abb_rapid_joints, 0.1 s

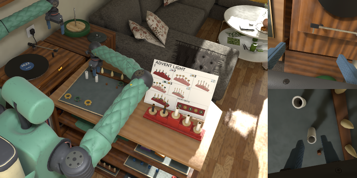R joints 103 6 -106 79 -75 78 -23, 821 185 90, 1 0 -100, 100 3 1, 36. L joints 111 57 -97 77 98 -102 20, 859 545 290, 0 0 -100, 0 100 0, 110. Torso joints 495. Camera -398 -708 1361, 66 32 -69, 49 -87 6
T_ROB_R: MoveAbsJ [102.7,6.4,-105.6,78.8,-75.3,78.3,-22.6], vmax, fine, tool0;
T_ROB_R: g_MoveTo 36.3;
T_ROB_L: MoveAbsJ [110.6,56.7,-97.0,76.8,98.3,-102.2,20.3], vmax, fine, tool0;
T_ROB_L: g_MoveTo 110.0;
Set_torso [494.7];

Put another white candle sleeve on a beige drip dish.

T_ROB_R: MoveAbsJ [101.6,6.4,-106.2,79.1,-76.3,77.3,-22.3], vmax, fine, tool0;
